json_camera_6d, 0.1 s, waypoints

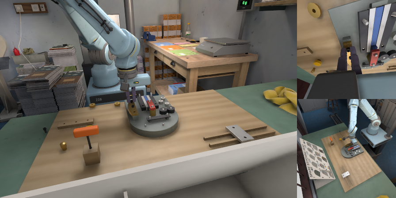R -69 0 621, 4 89 44, 97 -14 19, 9. Camera 349, -4 -90 -44
{"arm": {"position": [-0.069, 0.000, 0.621], "rotation": [-0.230, -0.424, 0.876, 0.972, -0.141, 0.187], "gripper": 0.009}}

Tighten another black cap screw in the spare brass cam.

{"arm": {"position": [-0.070, 0.001, 0.621], "rotation": [-0.234, -0.428, 0.873, 0.971, -0.144, 0.189], "gripper": 0.000}}
